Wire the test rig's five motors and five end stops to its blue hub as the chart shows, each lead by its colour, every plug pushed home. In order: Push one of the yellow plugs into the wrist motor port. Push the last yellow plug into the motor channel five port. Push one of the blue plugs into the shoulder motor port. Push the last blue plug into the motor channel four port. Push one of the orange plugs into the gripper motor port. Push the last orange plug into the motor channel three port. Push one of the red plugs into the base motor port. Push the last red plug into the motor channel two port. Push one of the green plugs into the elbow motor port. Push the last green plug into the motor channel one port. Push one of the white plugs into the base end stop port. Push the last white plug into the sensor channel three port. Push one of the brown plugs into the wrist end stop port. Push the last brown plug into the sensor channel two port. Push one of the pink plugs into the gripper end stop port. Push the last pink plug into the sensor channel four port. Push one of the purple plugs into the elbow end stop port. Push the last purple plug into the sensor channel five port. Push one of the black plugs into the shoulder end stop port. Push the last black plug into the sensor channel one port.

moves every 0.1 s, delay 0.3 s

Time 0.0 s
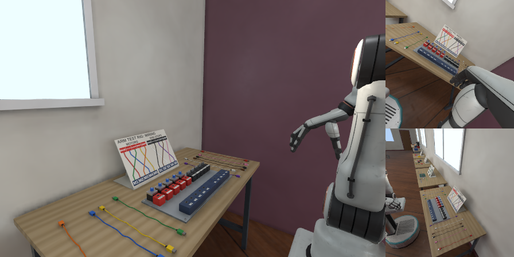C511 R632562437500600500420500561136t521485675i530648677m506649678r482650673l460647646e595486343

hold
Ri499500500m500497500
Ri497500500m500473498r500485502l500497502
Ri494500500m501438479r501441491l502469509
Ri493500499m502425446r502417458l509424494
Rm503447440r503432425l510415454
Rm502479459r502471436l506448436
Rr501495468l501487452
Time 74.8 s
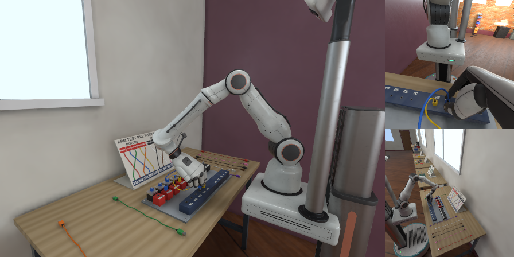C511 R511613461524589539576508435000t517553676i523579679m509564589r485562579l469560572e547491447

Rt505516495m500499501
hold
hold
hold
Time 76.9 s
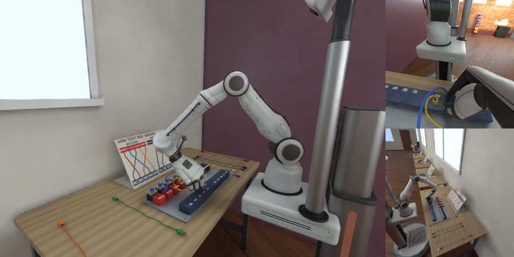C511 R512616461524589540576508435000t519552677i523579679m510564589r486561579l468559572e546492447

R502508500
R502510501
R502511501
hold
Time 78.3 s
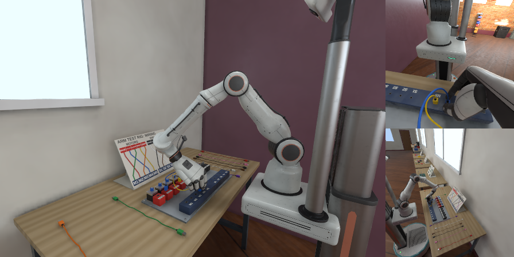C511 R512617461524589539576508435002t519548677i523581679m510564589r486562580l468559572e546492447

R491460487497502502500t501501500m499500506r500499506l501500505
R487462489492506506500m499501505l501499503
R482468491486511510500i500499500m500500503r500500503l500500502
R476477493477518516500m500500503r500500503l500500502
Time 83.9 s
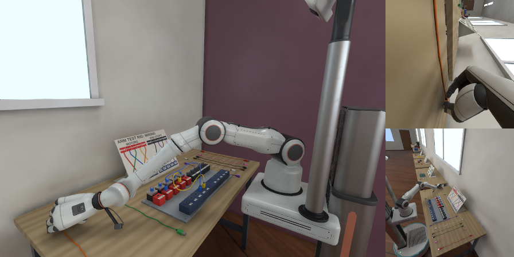C511 R372632408430556545439487422000t521553674i527585676m507562600r486557589l470556580e519538425

R502496502t503505499m501500496r499501496l500501497
R502485502t503505499i499493498m501500496r499501497l500501497
R502470501t502501500i499498500m501501496r499501497
R501453501t500499500i499501500m500502498r500502499
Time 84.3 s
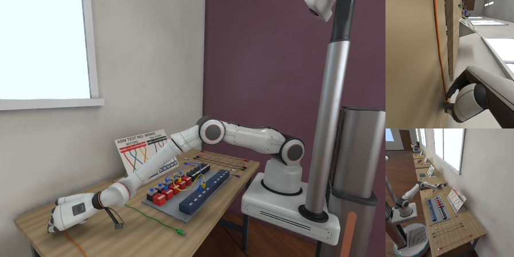C511 R373633408431557545439488422000t519553674i524585676m508562594r486558584l470558576e519537425

R501444501t500499500m500501502r500502501l500500502
R501449501m500500504r500501503l501499503
R502462501t499501500i500499500m500499505r500500503l501499503
R502481501t501503500i500497500
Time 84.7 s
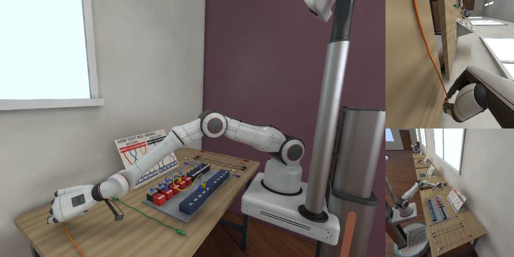C511 R373622408431557545439488422002t521551675i523585677m510563590r486559580l469559573e521529426

Ri500498500m499500500
Rt502501500i500499500m499500500
Rt501500500m500500501r500500501l500500501
Rl500499501
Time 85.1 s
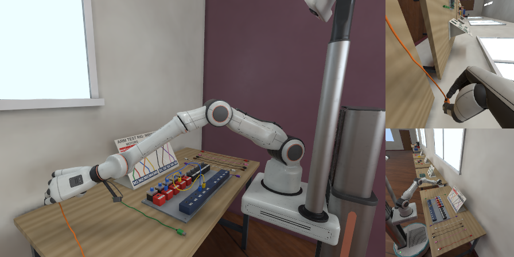C511 R373605408432557545439489422002t520550676i522586677m510562595r486559584l470558576e525520426

Rt499500500i499500500m500500502r500499502l501499502
Rm500500503r500499502l501499502
R501497501t499499500i500501500m500500504r500499503l501500502
Rt501496500m500500504r500499503l500500502
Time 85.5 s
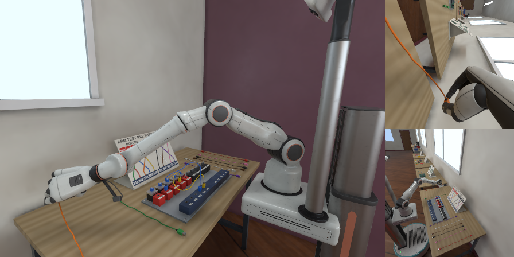C511 R373606409432557545439489422002t522550676i522586677m509562595r486559585l469557577e525520426

Rl500500503
Rt500496501i499501501m499500503r500500503
Rm499500503r500500503l500500502
Rm500500503r500500503l500500502
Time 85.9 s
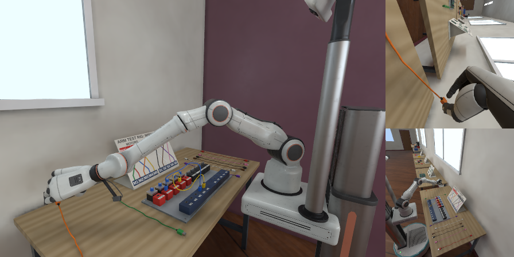C511 R373605409432557545439489422003t521550676i522587677m509562599r486558588l470557579e525520426

Rm500500503r499500503l500500502
Rm500500503l501499502
R497507503r500500501
R492519506
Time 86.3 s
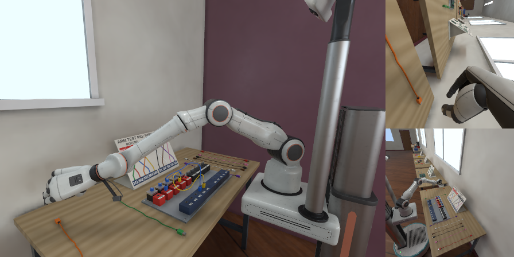C511 R373605409432557545439489422009t521545677i522589678m509562603r486557592l469556582e525520426

R493517505
R498505502
hold
hold
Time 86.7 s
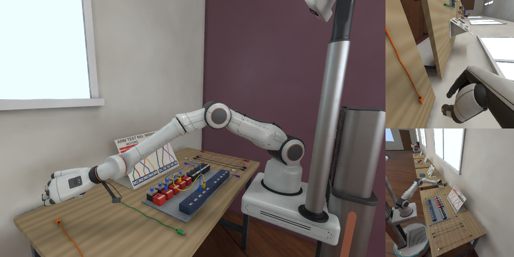C511 R371609410432557546438489422009t521545677i522589678m509562605r486557594l470556584e523524427

hold
R497531502
R492563504501501500500
R492575505i501499500m499500500
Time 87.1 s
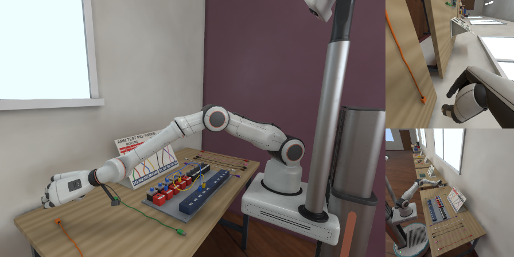C511 R370611410432557545439489422009t521545677i522588678m509562606r486557594l470556584e522525427

R495541503
R500513501t501500500
R503509500t506499500
R503509500t507499500
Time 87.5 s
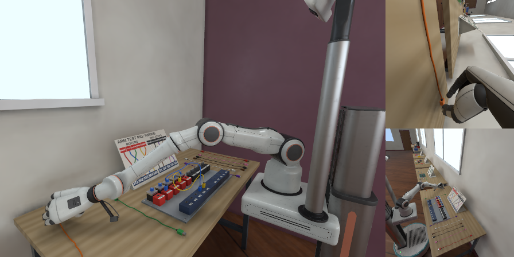C511 R367632412433558547437490423008t520545677i522588678m509562606r486557594l470556584e517542426

Rt508499500
Rt509499501
Rt507502501i500496500
Rt506504501i501494500
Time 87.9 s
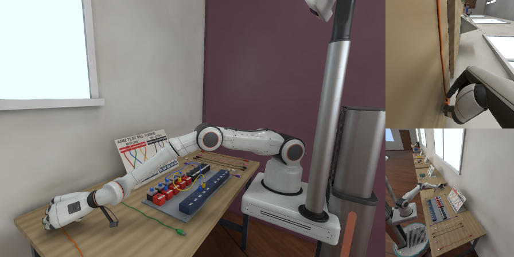C511 R366633412431556547438489422008t516545676i522588678m508562606r486557594l470556584e517545426

Rt505505501
Rt506507500i501492499m501500500
Rt505508500i501491499
Rt505508500i501490499
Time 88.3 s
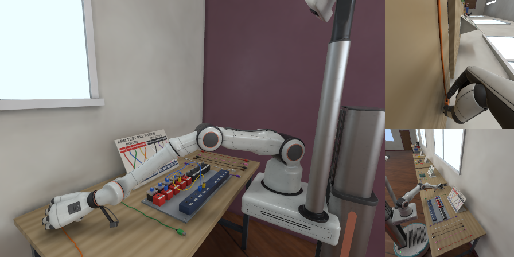C511 R366633412431555547438489422007t516545677i522586679m508562606r486557594l470556584e517545426

R503509502t505505500i501490499
Rt506507498i502490497m500500499r500500499
Rt506514495i503484494m500500496r500500496l500501497
Rt507521493i504478491m500499495l501500496
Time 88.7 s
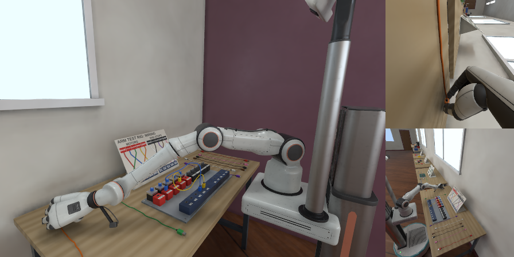C511 R366633411431555547438489422002t516549677i522584680m509562606r486557594l470556584e517545426

Rt506519494m500500495r500500496l501501496
Ri504477492m500500495r500500496l501501496
Rm500500495r500500496
Rm500500496r500501496l500501497
